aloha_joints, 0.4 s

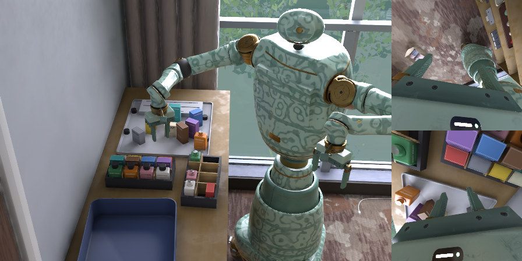R joints 65 48 -55 95 113 -125 5, 508 -303 132, 0 1 -100, 97 -24 0, 47. L joints 37 99 -28 143 128 -102 80, 284 357 217, 0 0 -100, 0 -100 0, 110. Torso joints 326. Base. Camera 1517 1092 1352, -53 -62 -57, -76 65 0
[0.638, 1.734, -0.490, 2.494, 2.228, -1.774, 1.391, 1.00, 1.128, 0.840, -0.956, 1.650, 1.976, -2.177, 0.094, 0.43, 0.326, 0.000, 0.000, 0.000]

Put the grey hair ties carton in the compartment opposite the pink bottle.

[0.637, 1.732, -0.489, 2.494, 2.226, -1.776, 1.392, 1.00, 1.019, 0.976, -0.781, 1.535, 1.951, -2.162, -0.417, 0.43, 0.327, 0.000, 0.000, 0.000]
